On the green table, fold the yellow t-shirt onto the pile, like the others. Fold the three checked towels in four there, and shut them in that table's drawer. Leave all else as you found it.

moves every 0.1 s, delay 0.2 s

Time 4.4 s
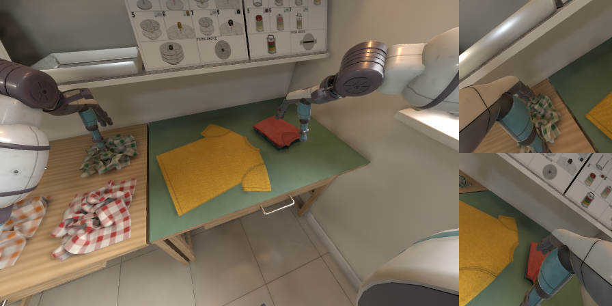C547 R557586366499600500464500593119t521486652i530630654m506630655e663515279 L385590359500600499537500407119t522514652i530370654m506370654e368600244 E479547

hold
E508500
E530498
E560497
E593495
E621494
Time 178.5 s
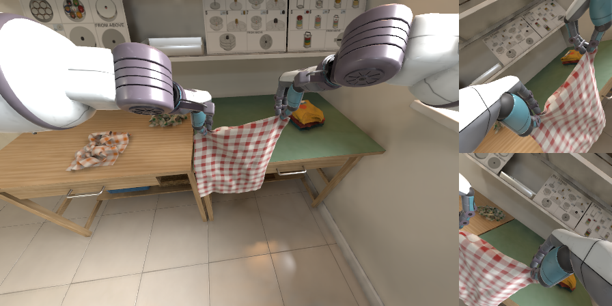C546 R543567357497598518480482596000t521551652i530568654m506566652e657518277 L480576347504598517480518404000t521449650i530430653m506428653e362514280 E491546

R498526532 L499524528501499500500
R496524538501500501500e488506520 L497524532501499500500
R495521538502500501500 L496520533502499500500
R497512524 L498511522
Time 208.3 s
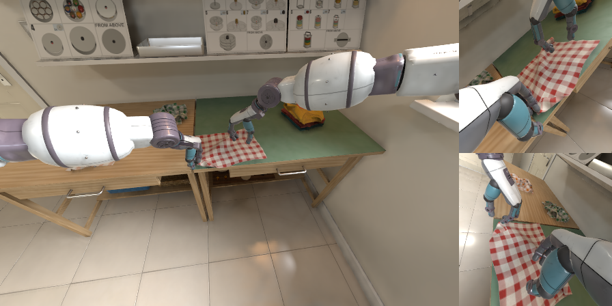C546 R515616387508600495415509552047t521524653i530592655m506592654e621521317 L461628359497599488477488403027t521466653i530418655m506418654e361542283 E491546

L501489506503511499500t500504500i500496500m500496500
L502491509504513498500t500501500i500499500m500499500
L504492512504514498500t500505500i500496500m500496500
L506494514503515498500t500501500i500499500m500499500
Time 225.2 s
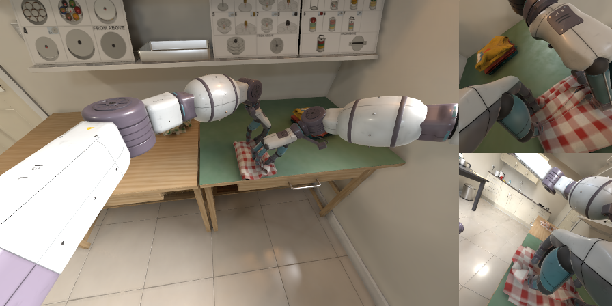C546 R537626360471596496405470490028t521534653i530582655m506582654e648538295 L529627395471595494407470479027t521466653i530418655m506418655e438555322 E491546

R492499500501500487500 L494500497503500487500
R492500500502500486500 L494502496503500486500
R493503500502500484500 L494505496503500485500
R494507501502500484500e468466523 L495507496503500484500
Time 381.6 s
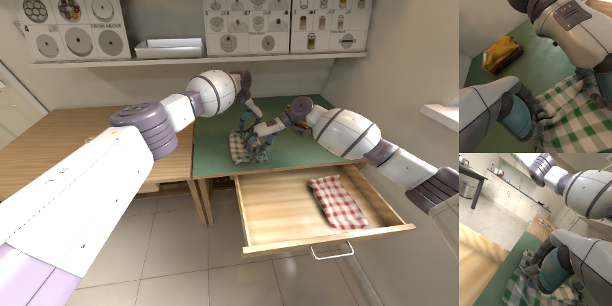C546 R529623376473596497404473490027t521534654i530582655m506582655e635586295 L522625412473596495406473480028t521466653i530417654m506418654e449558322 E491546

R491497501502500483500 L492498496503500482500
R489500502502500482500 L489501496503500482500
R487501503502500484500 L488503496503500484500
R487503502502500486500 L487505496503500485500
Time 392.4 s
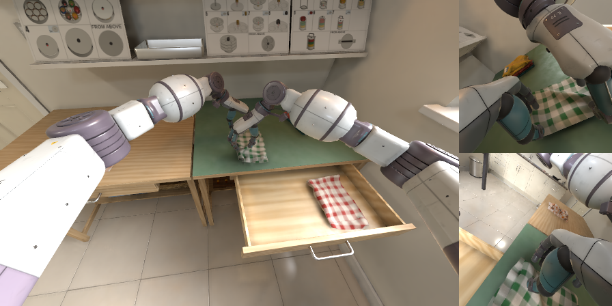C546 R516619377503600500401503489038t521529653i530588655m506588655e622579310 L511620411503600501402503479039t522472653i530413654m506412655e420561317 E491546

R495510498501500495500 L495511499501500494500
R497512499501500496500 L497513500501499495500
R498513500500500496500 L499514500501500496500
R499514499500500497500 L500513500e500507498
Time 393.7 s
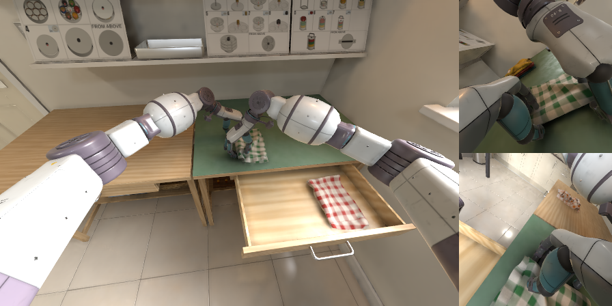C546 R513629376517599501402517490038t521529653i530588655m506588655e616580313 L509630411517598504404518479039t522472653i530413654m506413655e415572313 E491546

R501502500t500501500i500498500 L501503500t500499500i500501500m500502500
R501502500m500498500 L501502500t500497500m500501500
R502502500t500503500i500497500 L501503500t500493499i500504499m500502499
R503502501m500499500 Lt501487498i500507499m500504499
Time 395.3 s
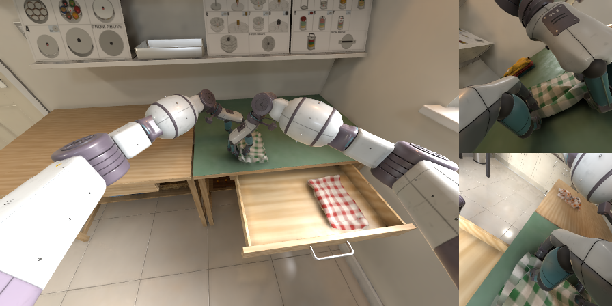C546 R516631377517599502402517490004t523550650i529572652m506576653e618581312 L510632411517598504404518479005t522452650i530428652m506425653e416574313 E491546

L501503501t501493498
R503502500t500505499m500498500
R504503501i500492498m500497500 Lm500503500
R503503501t500506498m500497499
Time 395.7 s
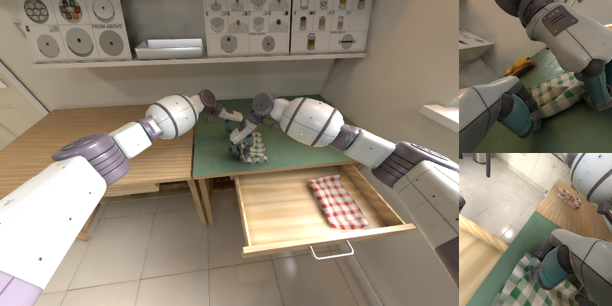C546 R517631377517599502402517490002t522551650i529573653m506575653e619581312 L510632411517598504404518479004t522452650i529429652m506426653e416574313 E491546

Rm500497499
Rt501507498i500491497m500497499 Lt500492498i500505499
Rm500497499 L501503500
hold
L501503501t501491497i500506498m501503499
Rm500497499
hold
R502503500
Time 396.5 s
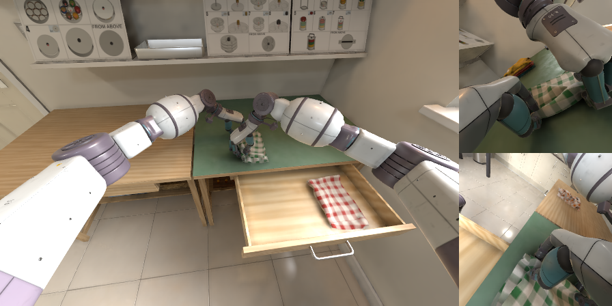C546 R517631377517599502402517490001t522551650i530572654m506574653e619581311 L510632411517598504404518479003t522452651i529430653m506428653e416574313 E491546

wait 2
R502494501 L502494500499500500500
R503485501 L504486501
R504480501 L506480501t501491497
R504479500501499499500 L506479500m500502500
R504478501 L506479500
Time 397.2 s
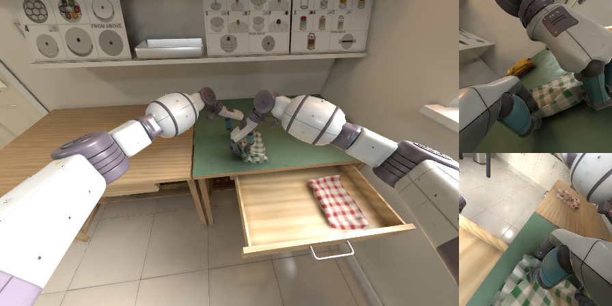C546 R518628377517599501402517490001t522551650i530572654m506573653e619579311 L511629411517598503404517479002t522452651i529430653m506429653e416572313 E491546

R504479501 L507480500e502487505
R507480501 L509479501m500502499
R510478501 L511478501
R513478501m500497499 L513478501t501490497
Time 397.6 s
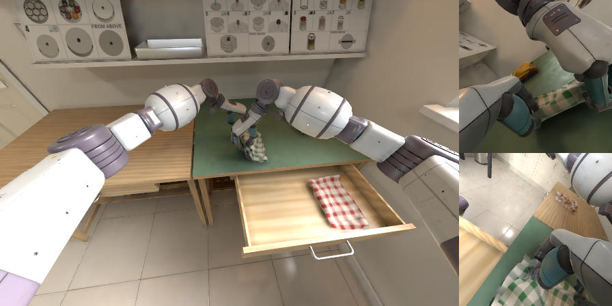C546 R520619377518598503402518489001t522551650i530572654m506573653e620576312 L514620411517598503404517479001t522452651i529430653m506429653e417568315 E491546

R515478501e509487498 L515478501
R517479501e511488496 L516479501
R518479501e511488496 L518479500i500506498m500502499
R521479499 L520479499
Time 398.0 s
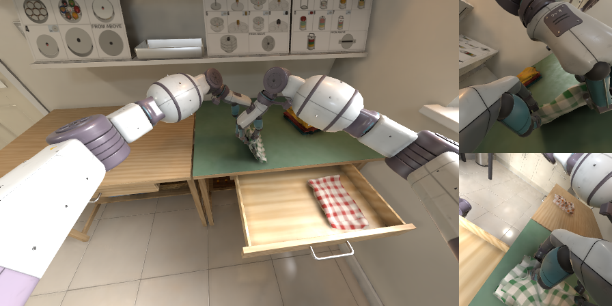C546 R525609377518598503402518489001t522551650i530572654m505573653e624571311 L519611412517598503404517479001t522451651i529430653m506429653e420563317 E491546

R523477497499500499500 L523479497500500499500
R525478494500500498500 L526478494e510487504
R527481492500500498500 L527479492500500498500e510489504
R527484490500500498500 L527484489501500498500e506492502
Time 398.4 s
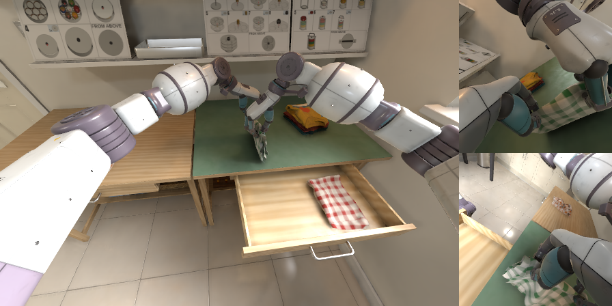C546 R534599377518598502402518489001t522551651i530572654m505572653e629566309 L528601411517598503404518479001t522451651i530430653m506429653e425558319 E491546

R526488488500500498500 L526489487501500498500
R525493485499500497500 L525493484500500498500
R523496481 L524496481500500497500
R523497477500500498500 L523497477
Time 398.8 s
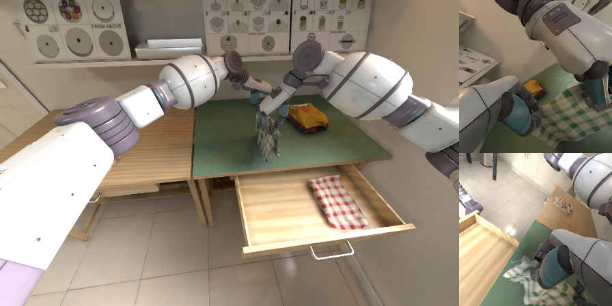C546 R545592373520598503403521489001t522551651i530572654m505572653e637562303 L540594407520598504404520479001t522451651i530430653m506429653e428554320 E491546

R523497473500500498500 L522497473501500498500e493498499
R523497469500500498500 L523496469501500497500e493496500
R523497467500501498500 L523498467
R523498467499501497500 L522499466500501498500
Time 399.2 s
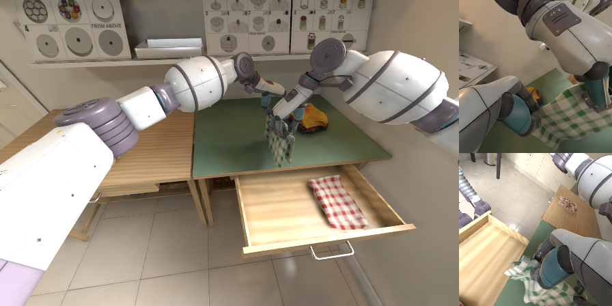C546 R556591363523597503403524489001t522551651i530572654m505572653e646559294 L550593397522597505405523479001t522451651i530430653m506429653e427554320 E491546

R523499467499500497500 L522499466500501497500
R522499468e522484468 L522499467500500497500
R521499468500500498500 L521499468500500497500e500496501
R521499469500500497500 L521500469e502495501
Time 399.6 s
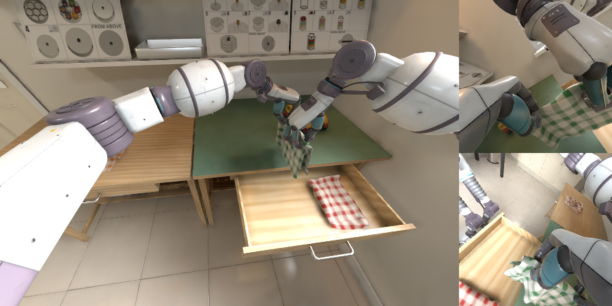C546 R566590348527596504404527490001t522551651i530572654m505572653e656555281 L560592383526596506406526479001t522451651i530430653m506429653e424554319 E491546

R521501471499500498500 L521500470500500497500e503497501
R522504471499500498500 L522504470500501497500
R522506470499500497500 L521505470500501497500
R521507471500500497500 L521508470500500497500
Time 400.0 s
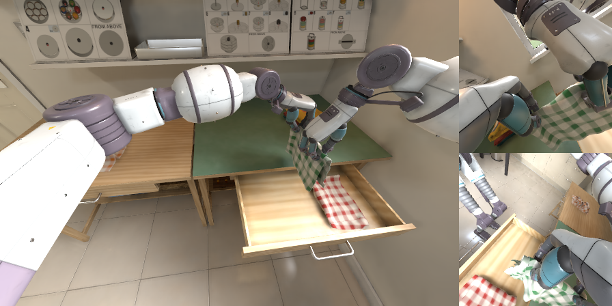C546 R575590335530595504405531490001t522551651i530572654m505572653e665548266 L570592369529595506407530479001t522451651i530430653m506429653e425552320 E491546

R519508473500500498500 L520509472501500497500e506502501
R518509475499500498500 L518509475
R517510479500500498500 L516510478500500498500
R514511484500500498500 L514512483500500497500
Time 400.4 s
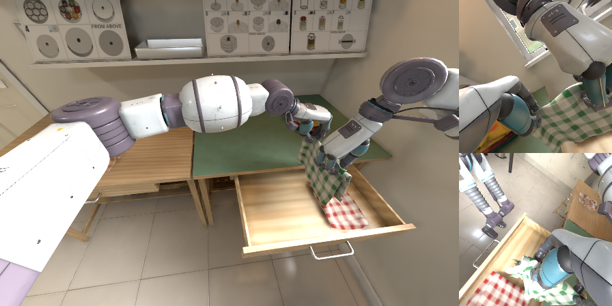C546 R584593322534594505407534490001t522551651i530572654m505572653e671541250 L579595357533594507408534480001t522451651i530430653m506429653e427553320 E491546

R511511488500500498500 L511512488
R509512492499500498500 L509513492500500498500
R509514495500500498500 L508514495
R507517497 L508518496501500498500
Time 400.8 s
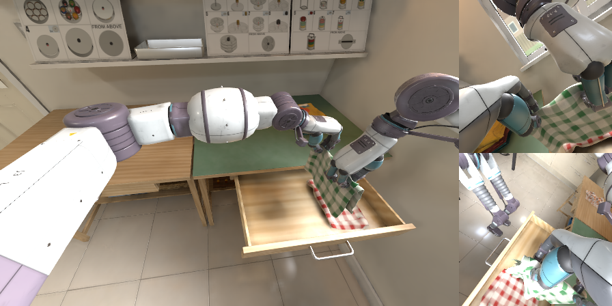C546 R591598315537593505408537490001t522551651i530572654m505572653e673536240 L585600349536593507409537480001t522451651i530430653m506429653e430557320 E491546

R506519497500500499500 L507519497e504513498
R506521497500500499500 L505522497e504512498
R505522498500500499500 L505522498500500499500
R504523499500500499500 L504524499
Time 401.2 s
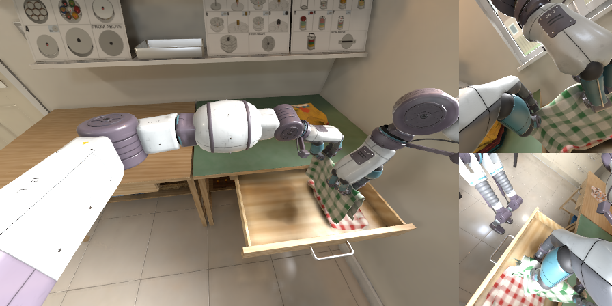C546 R594605313539592504409539490001t522551651i530572654m505572653e673534238 L589607347538592508410539480001t522451651i530430653m506429653e432564319 E491546

R504522500 L503523500500500499500
R502514500 L502514500
hold
hold
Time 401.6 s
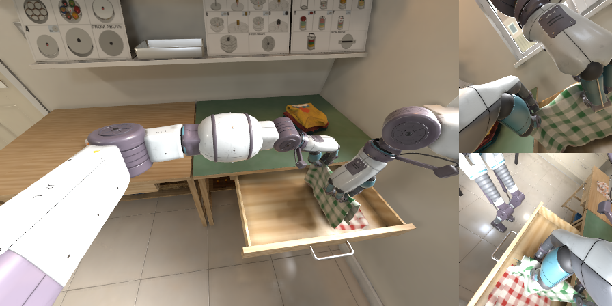C546 R596615312541591504409541490001t522551651i530572654m505572653e673535238 L590617347539592508410540480001t522451651i530430653m506429653e434570318 E491546

hold
hold
hold
hold
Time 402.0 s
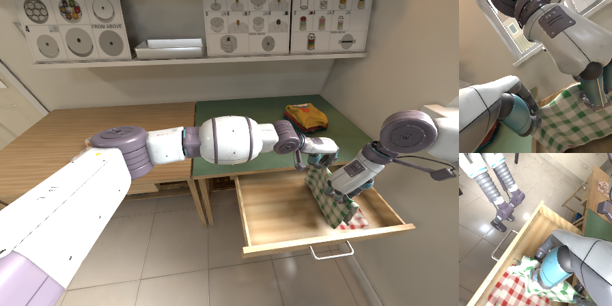C546 R596616312540591504409541490001t522551651i530572654m505572653e673535238 L591618346539592508411540480001t522451651i530430653m506429653e434571318 E491546

L500500500
hold
hold
hold
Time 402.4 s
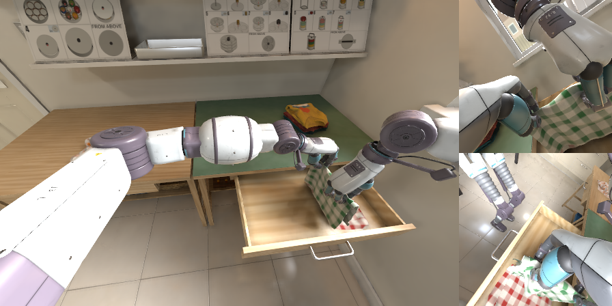C546 R596616312540591504409541490001t522551651i530572654m505572653e673535238 L591618346539592508411540480001t522451651i530430653m506429653e434571318 E491546

hold
hold
hold
hold
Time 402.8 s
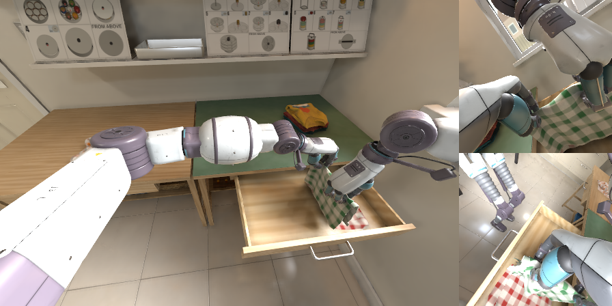C546 R596616312540591504409541490001t522551651i530572654m505572653e673535238 L591618346539592508411540480001t522451651i530430653m506429653e434571318 E491546

R500501500 L500501500
R499505500 L499506500
R498510500 L498511500501500500500
R496513500 L497513500
R495514499 L497513500
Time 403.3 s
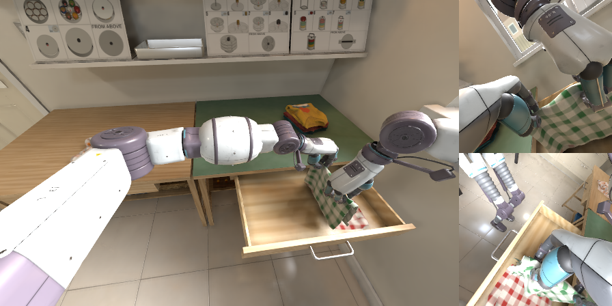C546 R596617312540591504409541490001t522551651i530572654m505572653e673535238 L591619346539592508411540480001t522451651i530430653m506429653e434572318 E491546

R494513499 L496514499500500499500
R494513499501500500500 L494515499e494507497
R492514498 L492515499e493505497
R490514498 L490514499e492505497
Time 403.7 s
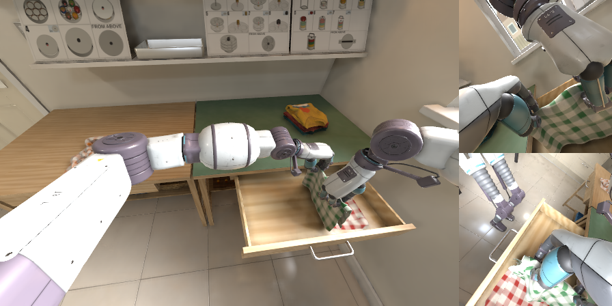C546 R594623312541591504409541490001t522551651i530572654m505572653e673537240 L589625346540591509411541481001t522451651i530430653m506429653e433576316 E491546

R487514498 L487514498
R485515498 L485515498
R484515498 L484516498
R484516498 L484516498
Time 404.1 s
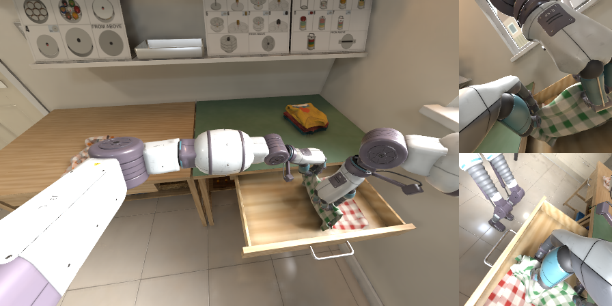C546 R590629311541591505409541490001t522551651i530572654m505572653e672541244 L585631346540591509411541481001t522451651i530430653m506429653e429578315 E491546

R484516498 L484516498
R483515497 L484516498
R483515497 L484516498
R484515498 L483516498
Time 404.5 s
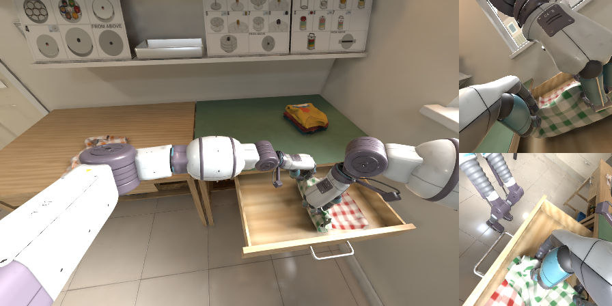C546 R583636311541591505409541490001t522551651i530572654m505572653e671547250 L578638345540591509411541481001t522451651i530430653m506429653e423581312 E491546

R484515498 L484515498
R485514498500500501500 L485515498500500501500
R486514498500500502500 L487513498
R488513498e496507508 L488513498500500502500e494498499
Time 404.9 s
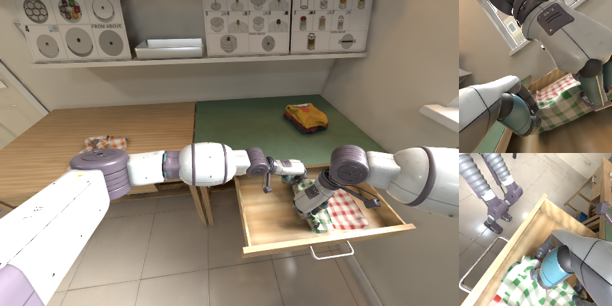C546 R576643310541591505409541490001t522551651i530572654m505572653e668554255 L571645344540591509411541481001t522451651i530430653m506429653e417584310 E491546

R488512498500500502500 L488513498499500502500
R489511499500500502500 L488512499499500502500
R490511498500500502500 L489510499499500502500
R490510498500500503500 L491509499500500502500
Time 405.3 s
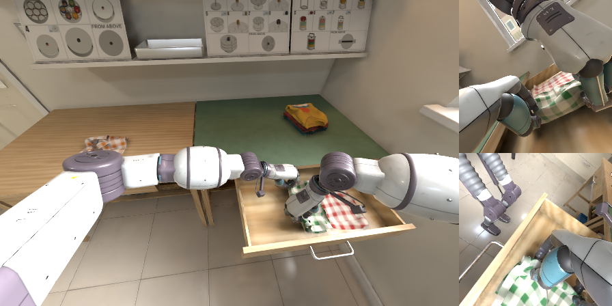C546 R570649309539592504409539490001t522551651i530572654m505572653e666558259 L565651343538592509410539480001t522451651i530430653m506429653e414584308 E491546

R491509498500500503500 L492509499500500503500
R493508498500500503500 L492509499499500503500
R495505499 L495505499499500502500
hold
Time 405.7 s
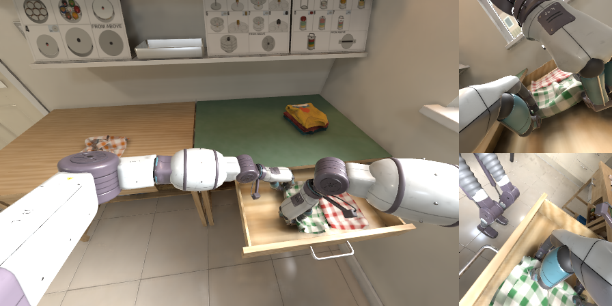C546 R566653308536593504407536490001t522551651i530572654m505572653e665561261 L561655342535593508409536480001t522451651i530430653m506429653e412583308 E491546

L500500500
hold
hold
R497497500499500503500 L497498500500500503500
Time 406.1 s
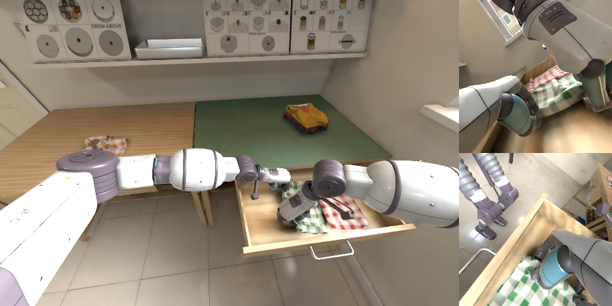C546 R565654308534594504407535490001t522551651i530572654m505572653e665562261 L559656342534594507408534480001t522451651i530430653m506429653e411583308 E491546

R494495500499499506500t500503499i500494498m501499499 L493495499499500505500t500495498i500504499m500501500
R492494499499499507500t499493501i500502500m500504500 L492493499499500506500t499505501i500496501m500495501
R492494498499500507500t499490503i500504501m500503501 L492494498499500507500t499508502i500495502m499495502
R492493498499500505500t499486502i500508501m500507501 L492492498499500506500t499512502i500491501m499492501
